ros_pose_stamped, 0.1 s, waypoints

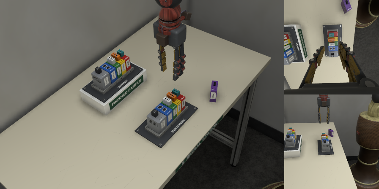R 629 170 1106, 0 0 -100, -98 17 0, 47. Camera 245 895 1842, 40 -57 -72, -86 -50 -8
pose: {position: {x: 0.6287, y: 0.1695, z: 1.1060}, orientation: {x: 0.643, y: -0.766, z: 0.001, w: 0.000}}
gripper: {position: 0.0474}

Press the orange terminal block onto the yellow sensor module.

finished: true
